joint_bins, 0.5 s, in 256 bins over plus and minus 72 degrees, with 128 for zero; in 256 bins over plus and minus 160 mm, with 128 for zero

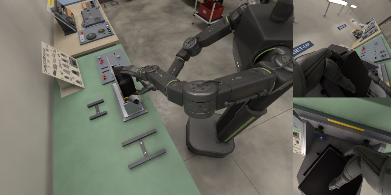R joints 56 -2 -100 49 -49 -49 -30, 675 67 1018, 84 1 55, 48 46 -74, 81, tips 13 -11 103, 17 79 106, 3 86 106, -11 90 102, -24 88 86. L joints 99 35 -119 93 9 -28 99, 672 82 1128, 47 -20 -86, -78 36 -51, 80, tips 13 11 103, 16 -78 107, 3 -85 106, -11 -90 102, -23 -87 86. Torso joints 861. Base. Camera 420 614 1701, 19 -54 -82, -98 -17 -11

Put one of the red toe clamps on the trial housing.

117 142 137 152 120 121 116 255 128 128 128 129 139 126 129 130 128 128 128 128 128 128 128 133 129 129 146 131 113 128 255 128 128 128 130 117 126 129 126 127 128 128 128 128 128 128 128 128 128 128
